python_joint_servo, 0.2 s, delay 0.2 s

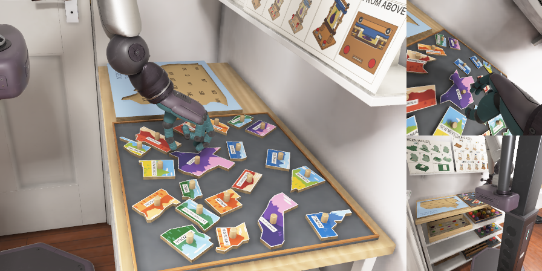R joints 20 44 -18 122 -46 -32 33, 445 -208 75, 2 0 -100, 97 -23 2, 38, tips 15 19 124, 24 70 126, 6 74 125, -10 40 66, -21 39 60. Torso joints 720. Base. Camera 165 -880 511, 37 79 -49, 92 -39 6
arm.servo_j([0.358, 0.760, -0.310, 2.135, -0.802, -0.552, 0.576])
arm.gripper.move(0.038)
arm.move_thumb(0.015, 0.019, 0.124)
arm.move_index(0.024, 0.070, 0.126)
arm.move_middle(0.006, 0.074, 0.125)
arm.move_ring(-0.010, 0.040, 0.066)
arm.move_little(-0.021, 0.039, 0.060)
torso.move(0.720)
base.move(0.000, 0.000, 0.000)

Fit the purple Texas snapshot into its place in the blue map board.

arm.servo_j([0.215, 0.853, -0.352, 2.111, -0.465, -0.557, 0.528])
arm.gripper.move(0.022)
arm.move_thumb(0.015, 0.026, 0.124)
arm.move_index(0.024, 0.064, 0.126)
arm.move_middle(0.006, 0.065, 0.126)
